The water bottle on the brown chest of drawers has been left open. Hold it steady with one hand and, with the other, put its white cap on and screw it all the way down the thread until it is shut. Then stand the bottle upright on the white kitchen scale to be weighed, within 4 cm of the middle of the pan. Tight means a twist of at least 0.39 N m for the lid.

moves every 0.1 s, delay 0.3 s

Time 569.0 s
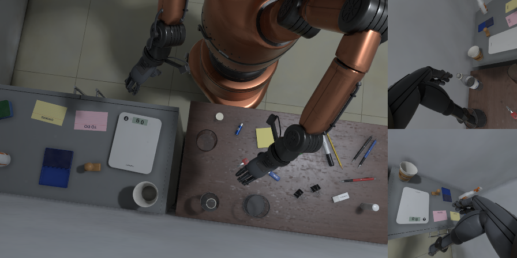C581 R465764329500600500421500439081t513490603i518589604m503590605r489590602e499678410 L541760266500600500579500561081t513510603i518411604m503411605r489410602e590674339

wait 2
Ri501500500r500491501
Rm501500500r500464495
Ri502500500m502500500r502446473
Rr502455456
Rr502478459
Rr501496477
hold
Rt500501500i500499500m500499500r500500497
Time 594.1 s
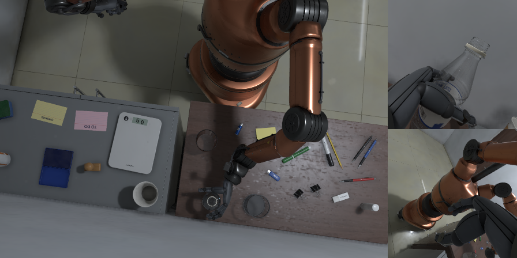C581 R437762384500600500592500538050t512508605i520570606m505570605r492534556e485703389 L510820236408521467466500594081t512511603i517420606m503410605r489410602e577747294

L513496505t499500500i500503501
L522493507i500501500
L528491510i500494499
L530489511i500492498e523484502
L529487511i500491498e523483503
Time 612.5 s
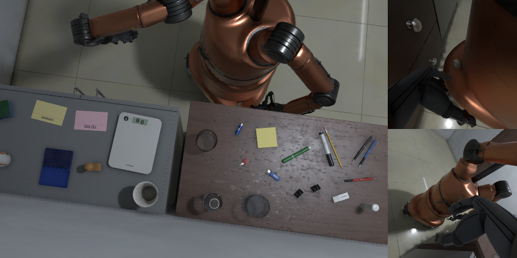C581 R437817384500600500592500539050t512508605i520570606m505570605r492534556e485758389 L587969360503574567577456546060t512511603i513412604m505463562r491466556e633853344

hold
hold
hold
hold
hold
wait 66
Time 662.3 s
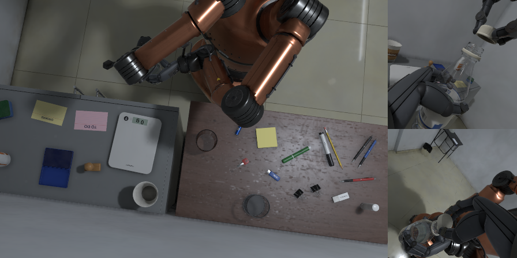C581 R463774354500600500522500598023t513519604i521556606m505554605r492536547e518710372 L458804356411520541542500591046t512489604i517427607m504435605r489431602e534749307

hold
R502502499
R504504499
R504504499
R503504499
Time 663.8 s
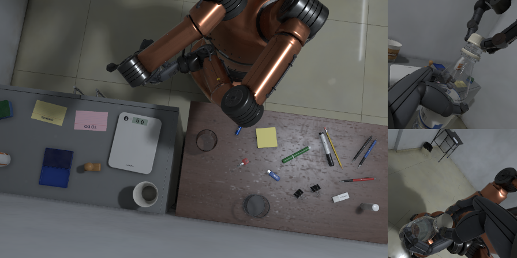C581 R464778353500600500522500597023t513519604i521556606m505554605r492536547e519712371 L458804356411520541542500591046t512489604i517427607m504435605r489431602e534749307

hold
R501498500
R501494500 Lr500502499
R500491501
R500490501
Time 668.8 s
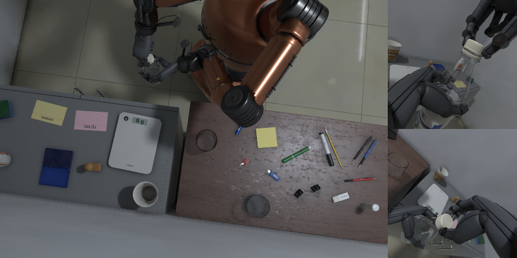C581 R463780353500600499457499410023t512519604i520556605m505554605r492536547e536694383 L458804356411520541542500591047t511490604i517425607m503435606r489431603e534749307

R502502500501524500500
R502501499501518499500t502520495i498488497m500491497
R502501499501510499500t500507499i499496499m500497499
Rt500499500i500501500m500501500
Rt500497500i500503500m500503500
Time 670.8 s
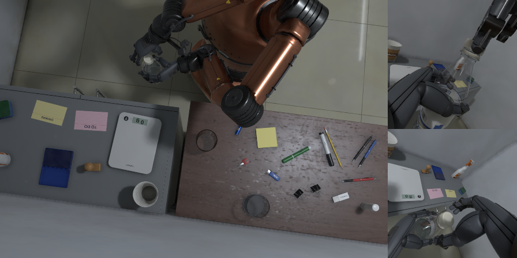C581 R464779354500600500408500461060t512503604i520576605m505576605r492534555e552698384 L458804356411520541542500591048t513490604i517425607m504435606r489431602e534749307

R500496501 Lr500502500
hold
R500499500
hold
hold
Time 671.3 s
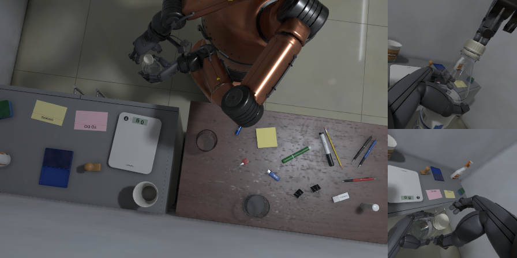C581 R464776354500600500408500461060t512503604i520576605m505576605r492534555e553698385 L458804356411520541542500591048t513490604i517425607m504435606r489431603e534749307

Rt500498500i499502500m500495499
Rt500494500i497506500m499479492
Rt500490500i494511500m499466477
Rt500488499i494511499m500468464
Rm501480469
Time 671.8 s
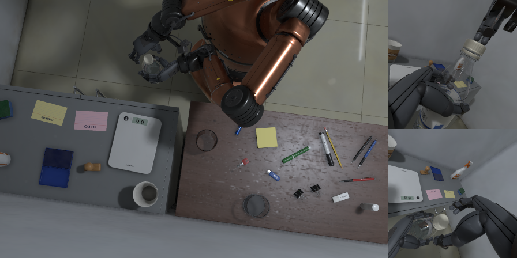C581 R464776354500600500408500461060t512503604i520576605m505575605r492534555e553698385 L458804356411520541542500591048t513490604i517425607m504435606r489431603e534749307

Lt499482498
hold
Rm500499495
Rm500500496
hold
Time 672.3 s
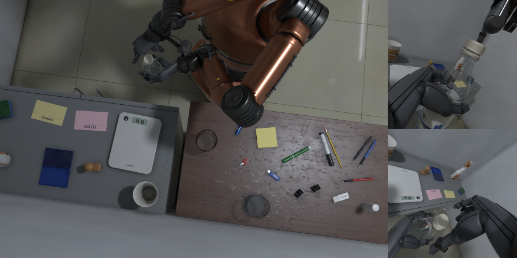C581 R464776354500600500408500461059t512490603i513588604m505537568r492534555e553698385 L458804356411520541542500591048t513490604i517425607m504435606r489431603e534749307

hold
R500500501498499498500t500511501i499493501 Lt502479498i500507501m500514496r500504499
R499500501496498496500t500515501i499488501 Lt502474496i500510500m500515495
R497500502493497494500i500488501 Lt502473495i500511500
R497500503491496492500t500506501i500495501m500500499 Lr500503500
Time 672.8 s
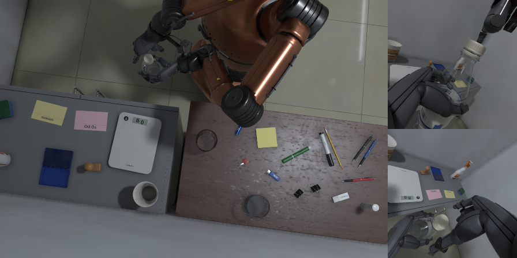C581 R464776354500600500408500461059t512490603i513587604m505536563r492534555e553698385 L458804356411520541542500591047t512490604i517425607m504435606r489431603e534749307

R497501504489495490500t500502500i500502499m500500499 Lm501516495
R497501504488494489500t500501500i500500499m500501500e466485508
R496501503487494489500i500502498m500500501 Lt501476496r501505500
R496501503487495489500i500499499
R496501504487495488500t500507500i500493500m500499500
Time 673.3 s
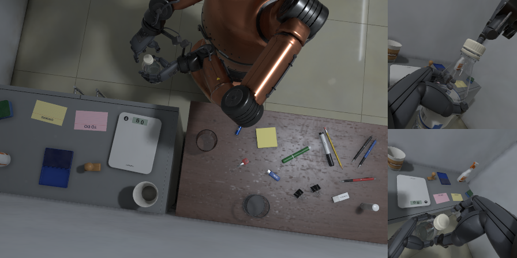C581 R463776354513598487411506455040t512504605i512576607m505536562r492534555e540688390 L458804356411520541542500591043t513488604i517428607m503435606r489431602e534749307

R496501504487494488500t501521498i501479499m500500497r500500498e461497506 Lr500504499
R496501503486494489500t500506500i500493500m500500499r500499500e461501505
R496501503487494489500t500494500i500505500r500500501e461503505
R496501503487494488500m500500502e460505505
R497502503487494488500m500500501
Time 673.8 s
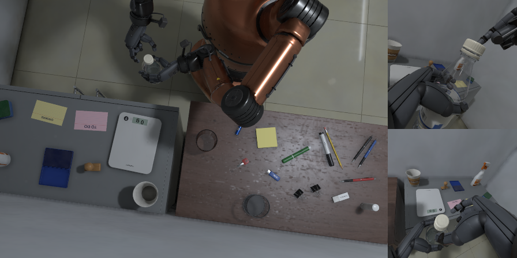C581 R461777355536587467419512443028t513511605i513569605m505536562r492534555e520684393 L458804356411520541542500591043t513488604i517428607m503435606r489431603e534749307

R497503502487495488500
R497503502487495489500
R497503501487494489500
R498504501487494488500
R498504501487494488500e469523500
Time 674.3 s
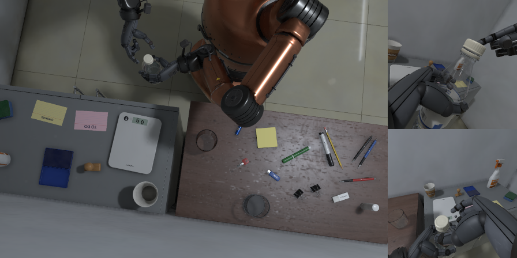C581 R460777356558567453428514432036t513506605i513573605m505536562r492534556e499687396 L458804356411520541542500591043t513488604i517428607m503435606r489431602e534749307

R498504501487495489500
R499505500487495489500
R499505500487494489500
R498505500487494488500
R499505500487494488500
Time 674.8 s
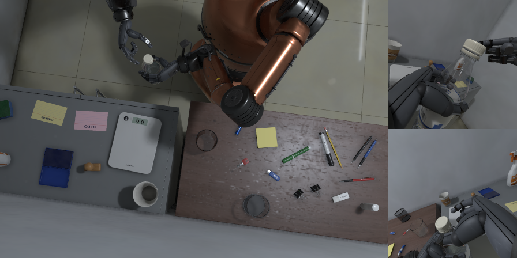C581 R459779356575540447439511421037t513505605i513573605m505536562r492534556e481698397 L458804356411520541542500591043t513488604i517428607m503435606r489431602e534749307

R499505500489495490500
R500504500491496492500e481519510
R500502500493497493500e484513513
R499501501495498496500
R500501500498499498500
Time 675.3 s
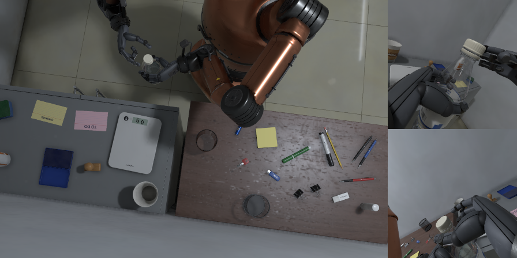C581 R459781356586510450449503414037t513505605i513573605m505536562r492534556e468712398 L458804356411521541542500591043t513488604i517428607m503435606r489431602e534749307

hold
hold
hold
R504500498t500504500i500496500e498498504
R508500495e498496505
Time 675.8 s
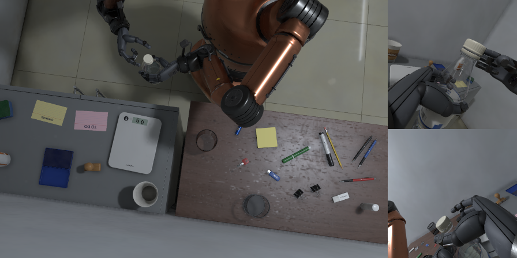C581 R459781356588500453453500412037t513505605i513573605m505536562r492534556e463717402 L458804356411520541542500591043t513488604i517428607m503435606r489431602e534749307

R509500494t500504500i500495500e499496504
R510500493t500504500i500495500e500497502
R509500494i500495500
R508500495t500504500i500496500
R505500497t500504500
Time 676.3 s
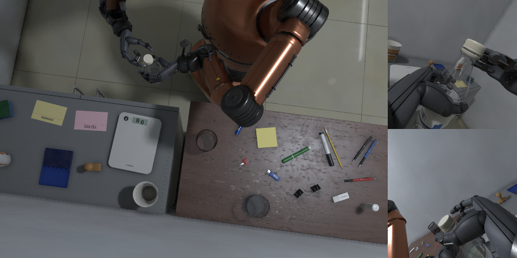C581 R461782354588500452452500412032t513509605i513570605m505536562r492534556e463715403 L458804356411520541542500591043t513488604i517428607m503435606r489431602e534749307

Rt500507499i501492499r500500499
Rt501518497i502481496m500500498r500500497
Rt502524494i503475493m500500497
Rt503530489i504471488 Lt501475496r500503500
Rt502522493i503480493m500500497r500500498
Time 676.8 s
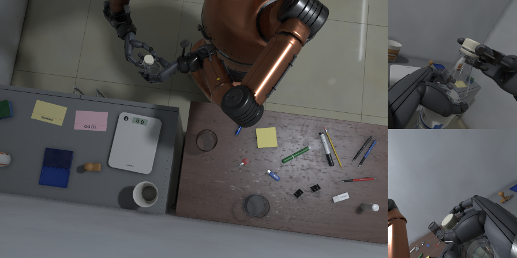C581 R465782352588500452452501412023t513514605i513563605m505536562r492534556e464715403 L458804356411520541541500591043t513488604i517428607m503435606r489431602e534749307

R500499500r500500498
R500499500500502500500m500500498r500500498
R500499500500506500500t501522492i501479491m500500497r500500498
R501499501499510500500t501525491i501476489r500500498
R501499501499514500500t502528489i502473487m500500498r500500498
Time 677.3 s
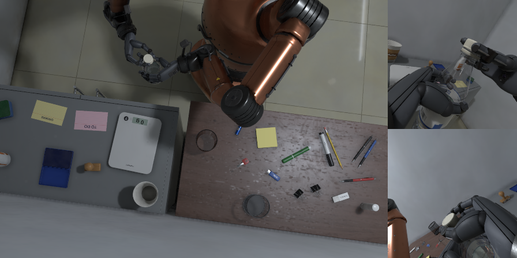C581 R465782352588500452452501412011t514522604i516554604m505537558r492534552e464715403 L458804356411520541541500591043t513488604i518428607m503435606r489431603e534749307

R501499502500517500500t503524491i504476489m500500498r500501498
R502499502500518500500t502519493i502480492r500501498
R502499501500519501500t503522492i503477491m500501498
R502500501500519501500t502515496i503484495r500501498e504496499
R502499501500519500500t501510498i502489497
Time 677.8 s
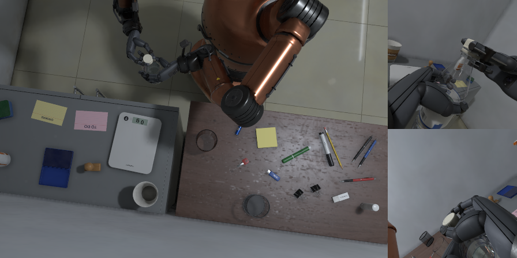C581 R464782352576500435435501424010t513523603i514554604m505537554r492534549e464712405 L458804356411521541542500591043t513488604i518428607m503435606r489431603e534748307

R501499501500520500500r500501499
R502499501499520500500t501514496i502485495
R502500501499519500500t502518494i503483493
R502500501500519500500t502519493i503482492e503503492
R502499501500519500500t502523492i503480491
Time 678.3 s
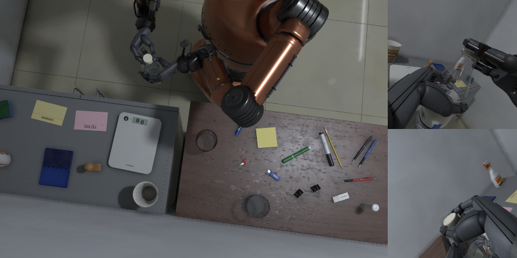C581 R464782351549500413413500451010t513523604i513553605m505538552r492536546e465709405 L458804356411521541542500591043t512488604i518428607m503435606r489431603e534748307

R503499500500520500500t502524491i502479490
R503499500499520500500t503528488i504477488
R502499501499520500500t503529487i504477487
R502499500499520500500 Lt505475496i499506500m500516494r500505500
R503499500500520499500
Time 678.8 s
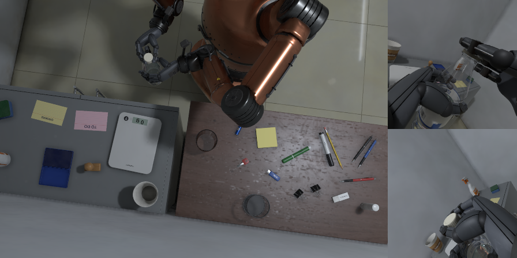C581 R464782351515500401401500485009t513523603i514550604m505539552r492536546e466711402 L459804356411520541542500591043t511488604i518428607m504435606r489431603e534748307

R503499500500520499500e504509488
R502499500499519500500e514505479
R502498499499515500500e522499476
R502498499499511500500e517497483 Lt507475496
hold
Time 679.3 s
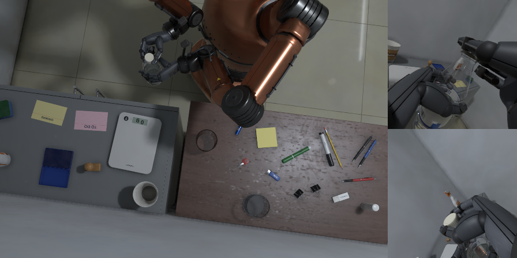C581 R463782351480501402402500520009t513523603i514549604m505540553r492536546e467716397 L459804356411520542543500590043t510488604i518429606m503435606r489431603e535748307

hold
hold
hold
Rt501516495i501489495m500499500
Rt500499500i500500501m500500501
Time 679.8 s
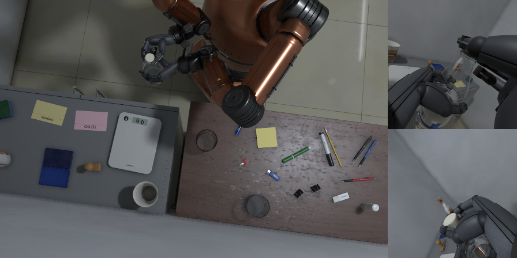C581 R463782351467501406406500533009t513523603i514549604m505540553r492536546e474716390 L459804356412520542543501590043t511488604i518429606m503435606r489431603e535748307

Rt500498500i500502500
Rt500496500i500504500
Rt500491500i500510500m500500501r500499502 Lt506475496r499504500
R501499500t500480500i500524500m500497504r500499504
Rt500484501i500526499m500497507r500499504 Li500506501r499500500
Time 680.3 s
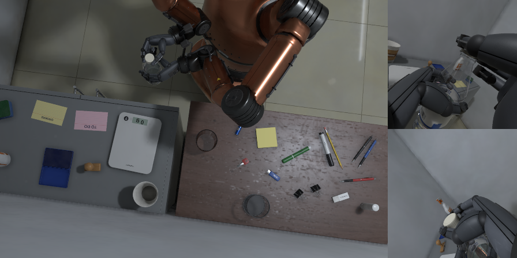C581 R463782351466500406406500534013t513520603i514552605m505540553r492536546e474716390 L459804356411520542543501591043t512488604i517429606m503435606r489431603e534748307

Rt500490501i499516500m500499505r500499505 Lt502475496i500507501r499497500
Ri499503500m500499504r500499505
Rm500499503 Lt500476496r500504500
Rr500499503 L499499497t500477497r502505499
L497501491500499500500
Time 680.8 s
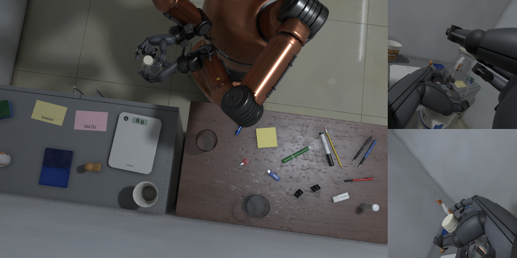C581 R464782351465500406406500535043t513503604i514578605m505537559r492535551e474716390 L458804356411520541542500591043t516487604i517426607m503435606r488431603e534749307

Rr500500501 L494503482t500476496i500510501r502500499
L492505473500498500500e511498493
L489505465500497500500m501516494r500503499e513498492
L487505460500496500500r500505499
L486503456499494500500
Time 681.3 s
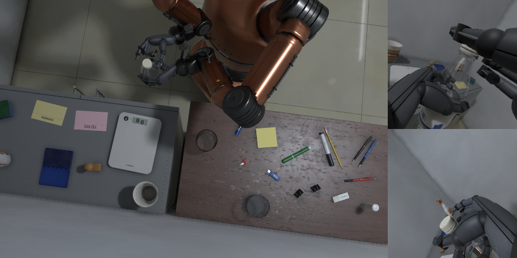C581 R464782351465500406406500535041t513502605i513576605m505536562r492533555e474716390 L457805352411520540541500591044t514488605i517426607m503435606r489431603e535748306

L487501456499492499500
L488500455500491499500r500503500e506498496
L488499455500491500500
L488499455500491500500
L487498455500490500500
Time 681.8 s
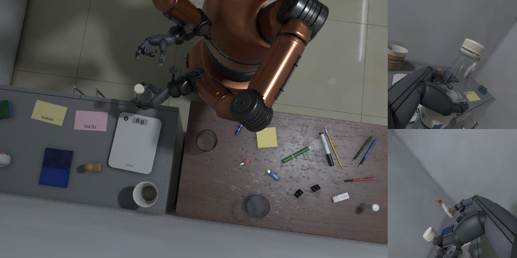C581 R463782351465500406406500535041t513502605i513576605m505536562r492534555e474716390 L450807330407521531532500595044t513488605i517426607m503435606r489431602e540746304

L487498457500491500500
L488500459500492500500e499506501
L490504465500493500500e498511501
L492508471500494499500
L494511480
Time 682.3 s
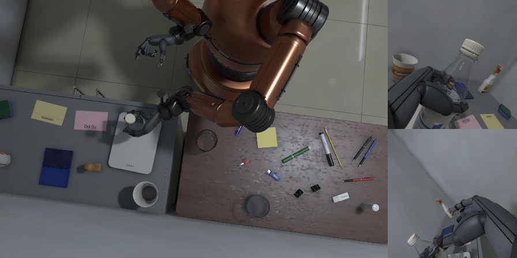C581 R463782351465500406406500535041t513502605i513576605m505536562r492534555e474716390 L443807304403520515515500599044t513488605i517426607m503435606r489431602e541746303

L497511488499499500500
L499509495
L500503498
L500500500
hold
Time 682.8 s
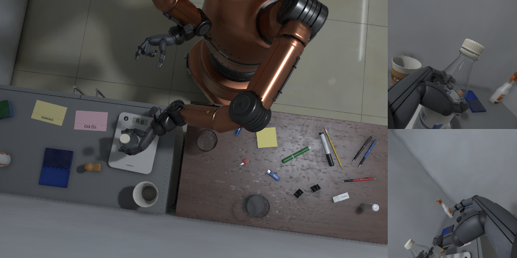C581 R463782351465500406406500535041t513502605i513576605m505536562r492534555e474716390 L439813290402521508508500600044t513488605i517426607m503435606r489431602e540752304

Lt500476496i501510501r499503500
L500502501
L500507501
L500509501499500499500
L500508501
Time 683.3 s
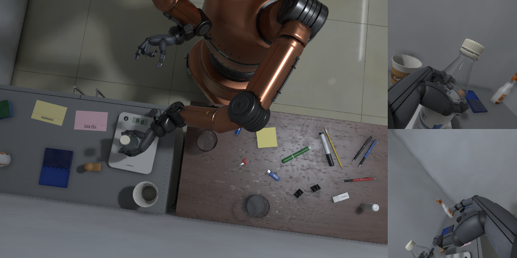C581 R463782351465500406406500535041t513502605i513576605m505536562r492534555e474716390 L439814290402520507507500600044t513488605i517426607m503435606r489431602e540753304

L500507501
L500506500
L501504500
Lt502475496i500510500m501516495r500502500
hold
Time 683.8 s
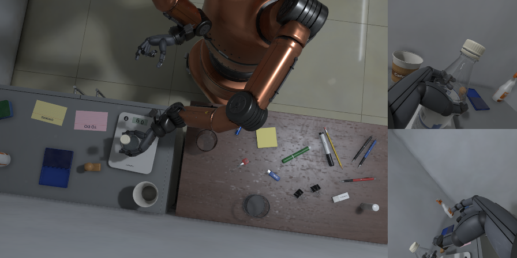C581 R464782351465500406406500535041t513502605i513576605m505536562r492534555e474716390 L438818290403521507507501600045t512488604i518426607m503436606r488431603e538757305

hold
L500502501t500487499i499503501m501508498r500501500
Lt499500500i500499500m499500500r500501500
Lt500502500i500497501m500498500r500498500
Lt500503500i500498500m500496499r500496500
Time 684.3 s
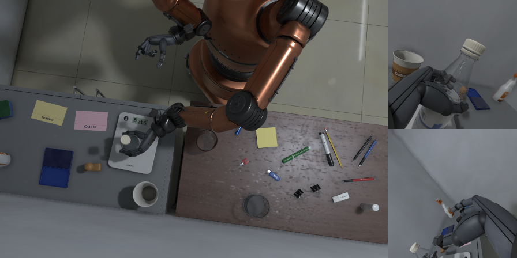C581 R464782351465500406406500535041t513502605i513576605m505536562r492534555e474716390 L439819290403521507507501600043t513488605i519428607m504435606r488431603e538757306

Lt500511500i499494499m500485499r500487500
Lt499519498i498494498m500476499r500480499
Lt500518497i498492498m500480500r501484499
Lt500514496i498490497
Lt500506497i499491497
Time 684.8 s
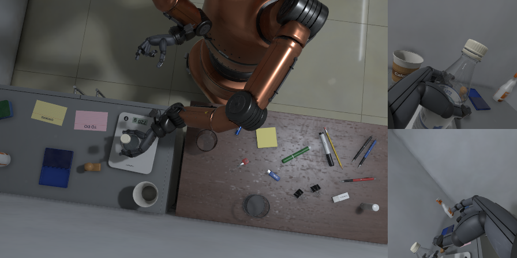C581 R464782351465500406406500535041t513502605i513576605m505536562r492534555e474716390 L439819290403521507507501600061t513498604i520418607m504430605r488426603e538757306

Lt500498501i500497499
Lt500495502i500501500
hold
Lt500497501i500502501
hold
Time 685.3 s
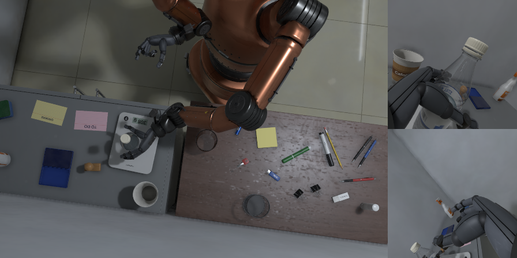C581 R464782351465500406406500535041t513502605i513576605m505536562r492534555e474716390 L438819290403521507507501600081t513516601i517408603m503410605r489410602e538757306

hold
hold
hold
hold
hold
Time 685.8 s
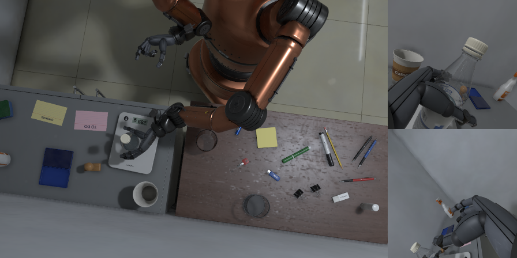C581 R464782351465500406406500535041t513502605i513576605m505536562r492534555e474716390 L439819290403521507507501600081t513511603i517411604m503410605r489410602e538758306

hold
L504499500
L512498499
L521497498
L529495497
L534493498e525489487
L535490498e528486487
L535484497e528481488
L535476497
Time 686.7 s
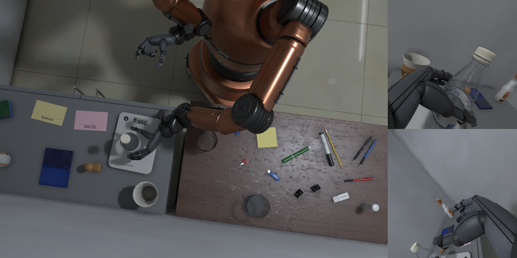C581 R464782351465500406406500535041t513502605i513576605m505536562r492534555e474716390 L447818289403521507507501600081t513511603i517411604m503410605r489410602e544754302

L533471498
L530470498
L524476498
L517482499
L510489500
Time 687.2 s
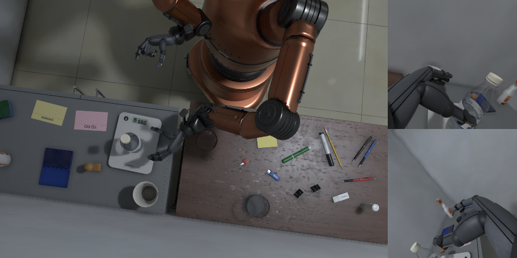C581 R464782351465500406406500535041t513502605i513576605m505536562r492534555e474716390 L465808288403521507507501600081t513511603i517411604m503410605r489410602e559742297

hold
hold
hold
hold
L500499500
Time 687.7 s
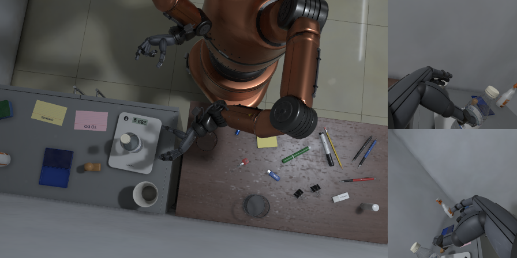C581 R464782351465500406406500535041t513502605i513576605m505536562r492534555e474716390 L474800287403521507508501600081t513511603i517411604m503410605r489410602e565732296

hold
hold
hold
hold
hold
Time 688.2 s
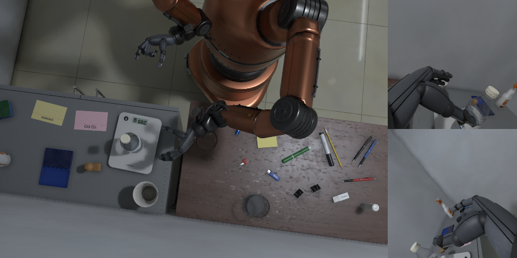C581 R464782351465500406406500535041t513502605i513576605m505536562r492534555e474716390 L473799287403521507508501600081t513511603i517411604m503410605r489410602e565732296

hold
hold
hold
hold
hold
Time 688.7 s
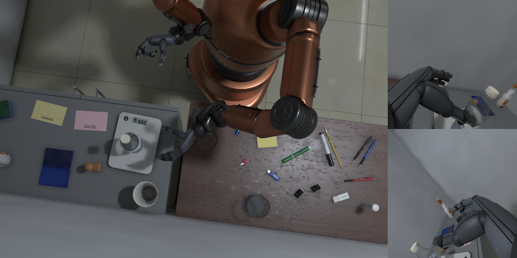C581 R464782351465500406406500535041t513502605i513576605m505536562r492534555e474716390 L473799287403521507508501600081t513511603i517411604m503410605r489410602e565732296

done
